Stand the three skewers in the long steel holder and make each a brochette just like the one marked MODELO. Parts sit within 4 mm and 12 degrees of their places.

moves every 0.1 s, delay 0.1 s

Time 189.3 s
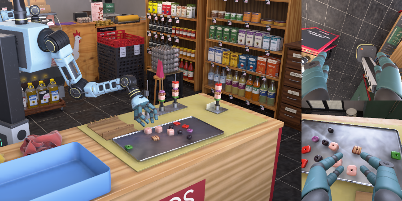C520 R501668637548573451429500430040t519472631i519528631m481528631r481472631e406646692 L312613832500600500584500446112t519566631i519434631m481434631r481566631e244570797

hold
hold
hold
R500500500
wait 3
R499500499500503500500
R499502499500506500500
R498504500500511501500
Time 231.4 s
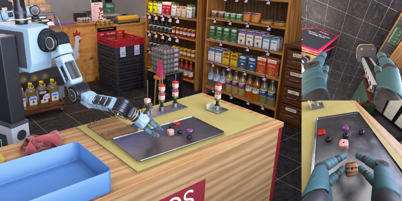C520 R510672624572565524532500405024t519479631i519519631m481524631r481477631e413641661 L312613832500600500584500446112t519566631i519434631m481434631r481566631e244570797

R494456540501497500500m500498500
R493457549501496500500r500503499
R493458553501495499500m500497499
R492460555501495499500m500496499
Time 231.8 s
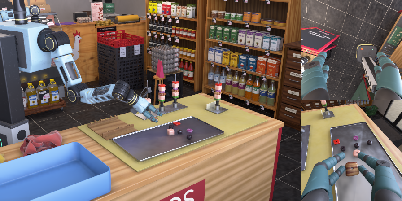C520 R508657640571565527535500406027t519478631i519521631m481524632r481477632e410644668 L312613832500600500584500446112t519566631i519434631m481434631r481566631e244570797

R492461556501494500500r500503499
R492462557501494500500m500496499
R492463557501494500500
R492464558501494500500m500495499r500504499
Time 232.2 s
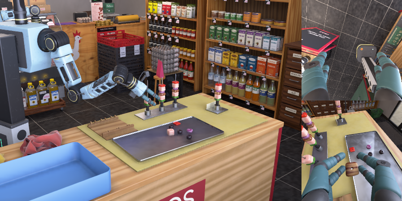C520 R505644659570565531541500409027t519478631i519521631m481524631r481477631e409646674 L312613832500600500584500446112t519566631i519434631m481434631r481566631e244570797

R492464558501495500500
R492465559501495500500
R491467559501495500500m500495499
R491470558501495500500
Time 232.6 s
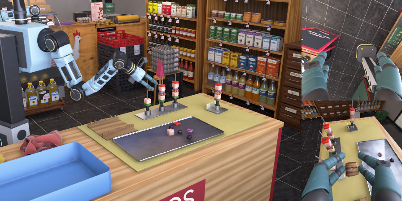C520 R502632680568565534545500411027t519478631i519521631m481523631r481477631e411646681 L312613832500600500584500446112t519566631i519434631m481434631r481566631e244570797

R492475555501495500500r500505499
R493483546
R495494533m500494498
R497500520
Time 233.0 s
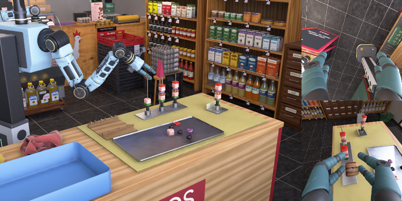C520 R500625697566565537549500413027t519478631i519521631m481523631r481477631e412645686 L312613832500600500584500446112t519566631i519434631m481434631r481566631e244570797

R498503510
R499502504500499500500r500506499
hold
Rr500506498
